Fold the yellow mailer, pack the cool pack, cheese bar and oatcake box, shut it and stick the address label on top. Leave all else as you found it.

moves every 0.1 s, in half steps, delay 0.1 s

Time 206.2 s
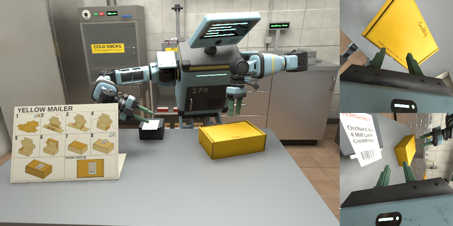C521 R467607513590543503543410505034e407574587 L571607512492598483425483436057e649553542

R423548529503514465500 L505488492499556496500
R441566527502514463500 L503486491498558497495
R459570522501512466500 L502488492498554497500e504498502
R479546511501508480500 L501494494499534498495
R492518503
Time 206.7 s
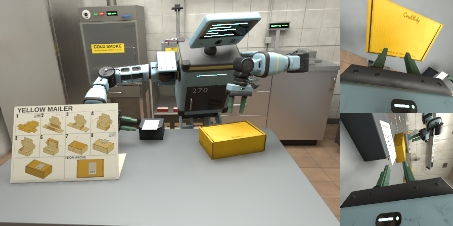C521 R453621519599515493515401499034e407575590 L572604510488598487404485477042e651554543

L501500502500500500495
R503500501
L500500500499500498495
hold
L500500500500500500495
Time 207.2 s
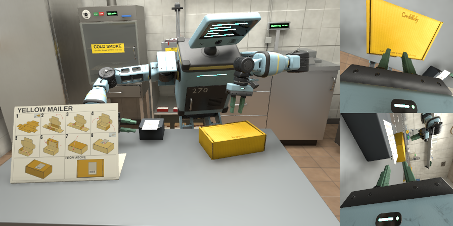C521 R453621519599515493515401499034e407575590 L572604510488598487404485477032e651554543

hold
L500500500500500500495
hold
L500500500500500500495
hold
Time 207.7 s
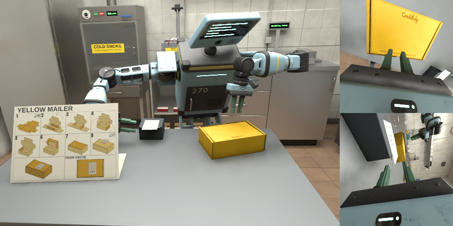C521 R453621519599515493515401499034e407575590 L572604510488598487404485477017e651554543

L500500500500500500495
hold
L500500500500500500497
hold
L500500500500500500497
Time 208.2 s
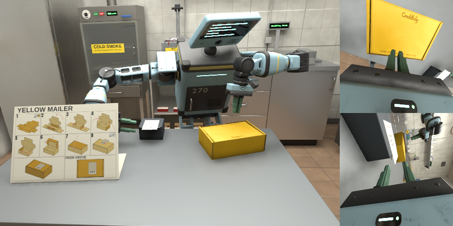C521 R453621519599515493515401499034e407575590 L572604510488598487404485477008e651554543

hold
R500500500500500500497
R513502501
R534506501
R548508500
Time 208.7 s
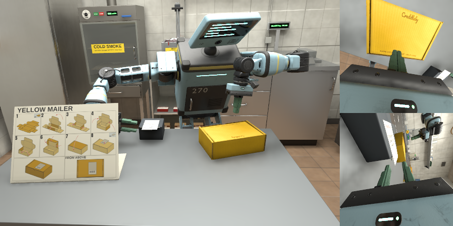C521 R456622519599515493515401499031e407575590 L572604510488598487404485477000e651554543

R548508497
R544506498
R541506497
R529506498
R513504498
